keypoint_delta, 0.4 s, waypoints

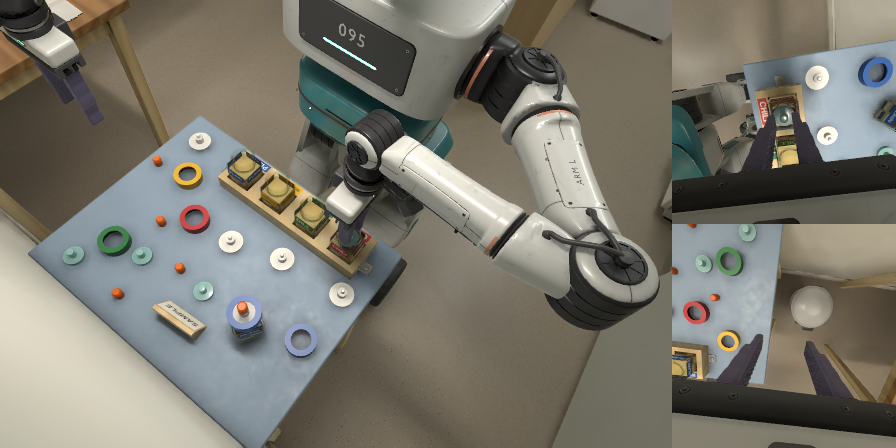R -410 621 546, 0 100 0, -80 0 60, 66. L 88 690 352, 0 100 0, -60 0 -80, 25. Base. Camera 800, 8 88 46, 100 -9 0

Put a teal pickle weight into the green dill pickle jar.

R504502495 L501495497497500494505500504 B500500500
